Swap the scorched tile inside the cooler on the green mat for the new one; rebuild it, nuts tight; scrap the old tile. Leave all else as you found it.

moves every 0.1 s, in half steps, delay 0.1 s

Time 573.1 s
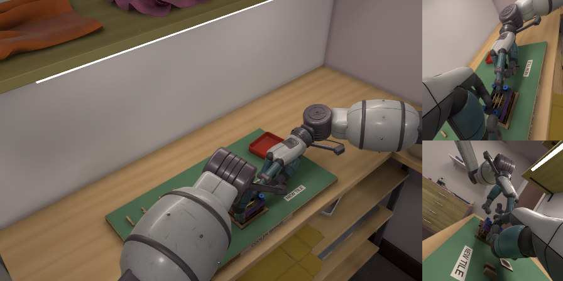C538 R533687435454580461439440449000t545596617i540636650m508550580e675642437 L513673408500600501493501400010t525463633i526420635m509446593e457621280

hold
hold
L498518502
L498532502498498500500
Ri498475506 L500530502
hold
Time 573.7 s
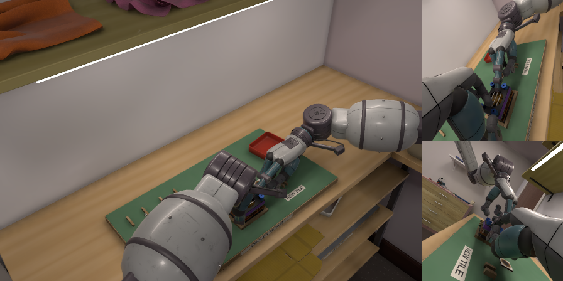C538 R533687435454580461439440449000t545596617i540636649m508550580e675642437 L513676407499600500493500400010t525463633i526420635m509446593e458622279

hold
hold
Lt499498500i500504500
Lt500496500i501505500
Lt500496500i501505500
Lt500497500i501505500
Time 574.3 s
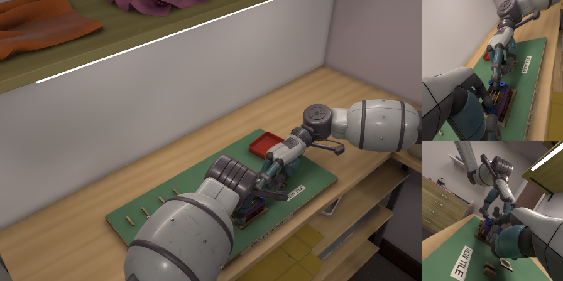C538 R533687435454580461439440449000t545596617i540636650m508550580e675642437 L513677407499600500494500400006t524461633i526424635m509446593e458623280

Lt500498500i501505500
Lt499498500i500505500
Lt500497500i499500500
Lt500501500i500501499
Lt501495497i501507496m500500498
Ri497475506 Lt502488494i503514493m500501496
Lt502483491i504518490
Lt502484492m500500496
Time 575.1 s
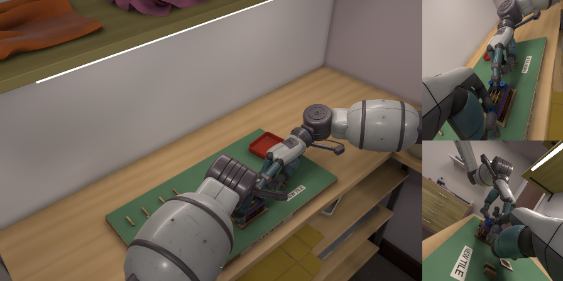C538 R532687435454580461439440449000t545596617i540636650m508550580e675642437 L513677408499600500494500400000t524457632i527428635m509446591e458623280

Lt502484492i503517490m500500496
Lm500500496
Li503518490m500500496
Lm500500496
hold
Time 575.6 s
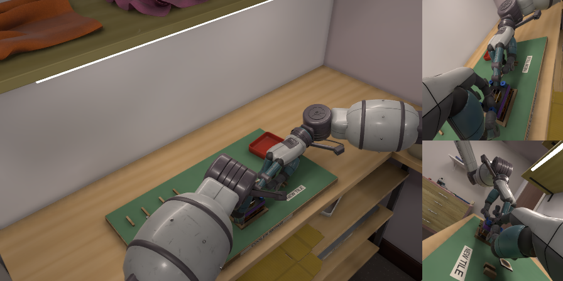C538 R532687435454580461439440449000t545596617i540636650m508550580e675642437 L513677408499600500494500400000t524456632i532429635m509446585e458623280

L500502500500504500500t504484493i500518489m500500496
Ri497474506 L498502502502522500500e491480498
L498502502500540500500
L501502504500552500500m500498499
L503502504500554498500
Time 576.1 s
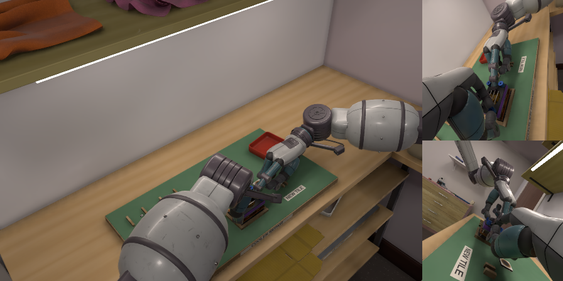C538 R532687435454580461439440449000t545596617i540636650m508550580e675642437 L513677408499600501481500402000t525455632i527429636m509446580e457620280

L503502504500556498500
L501502504500552498500
L500502502500534498500
L500502502500514498500t501486493i504517490m500500499
Lt499490496i503513493m500499498
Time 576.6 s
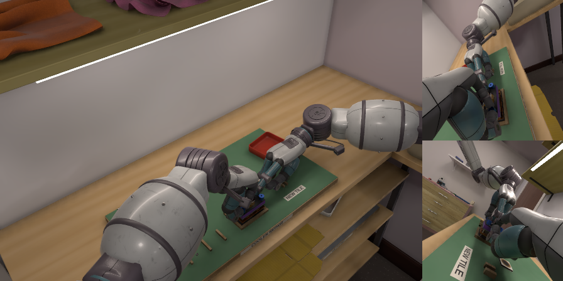C538 R532687435454580461439440449000t545596617i540636650m508550580e675642437 L513677408499600501443500418000t527455632i527429636m509444579e455614284

Lt499491496
L500502500500500500500t499489495i503515492
L500502500500512500500t500486493i503517489m500501501
L502502500500532500500t500484492i503519488
L502502502500548500500e498490531
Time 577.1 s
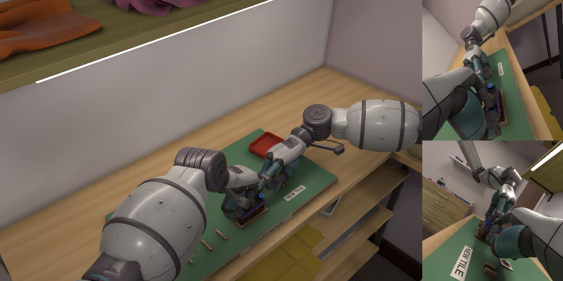C538 R533687435454580461439440449000t545596617i540636650m508550580e675642437 L513677408499600501440500420000t526455632i527429636m509444578e455614285

L502502502500554500500
L502502502500556500500
L504502499498556500500
L504502499498546500500t497485492
hold
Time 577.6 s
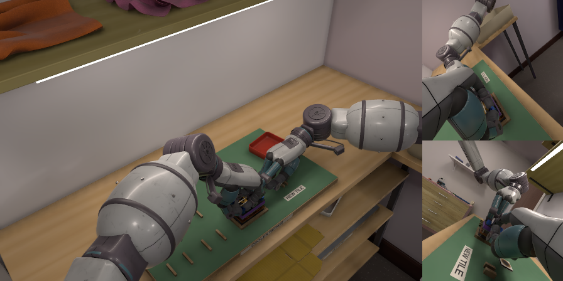C538 R532687435454580461439440449000t545596617i540636650m508550580e675642437 L514677409499600501412500453000t529456633i527428636m509444579e455613294

hold
Ri496474506 L500502498500502500500
hold
hold
L501502496500522500500
